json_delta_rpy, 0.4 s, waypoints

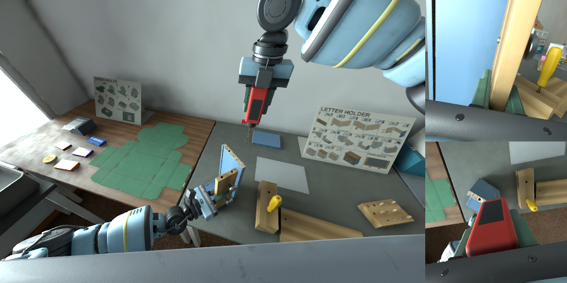R 470 -142 1209, 1 0 -100, -28 -96 0, 42. L 383 -71 905, 46 -89 4, -89 -46 -4, 16. Base. Head -3 45. Camera 125 -4 1422, 71 -4 -70, -5 -100 0

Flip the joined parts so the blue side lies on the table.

{"right": {"position": {"x": 0.7, "y": -1.0, "z": 3.2}, "rotation": {"roll": 0.0, "pitch": -0.1, "yaw": 0.0}, "grip": 0.29}, "left": {"position": {"x": -1.3, "y": 0.3, "z": -11.0}, "rotation": {"roll": 1.0, "pitch": 0.2, "yaw": -0.1}, "grip": 0.00}, "base": {"forward": -0.2, "left": -0.6, "turn_left": 0.0}}
